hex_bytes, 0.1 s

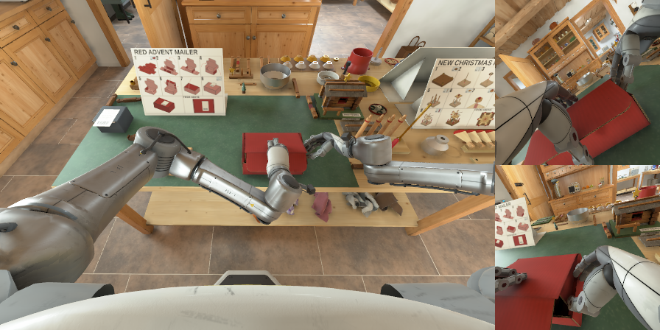R 232 576 478, -71 70 1, 15 13 98, 40, tips 14 24 133, 25 80 135, 6 80 135, -11 82 132. L 109 569 425, 0 88 48, 0 48 -88, 104, tips 9 11 133, 25 -113 135, 6 -113 135, -11 -113 132. Base. Head 0 54. Camera 1428, 0 81 58, 100 0 0

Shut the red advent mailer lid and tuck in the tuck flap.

8008008008008008009468008008008008008008008008008008008008047D27DC800800800000800800800800800800800800800800800800800800800800800
